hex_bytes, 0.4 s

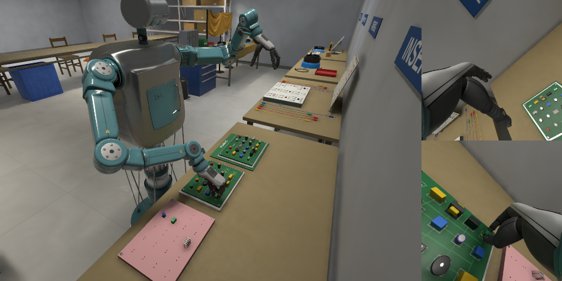R 32 653 619, 4 100 -4, 87 -5 -50, 1, tips 15 35 124, 16 57 126, 7 45 63. L 261 233 1069, 0 100 0, -88 0 48, 96, tips 15 12 123, 21 -106 124, 4 -106 125. Base. Camera 682, 1 53 85, 100 -1 0

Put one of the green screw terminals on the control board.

8027FB8507F67F580EFFF800800800800800800800800800800800800800800800000800800800800800800800800800800800800
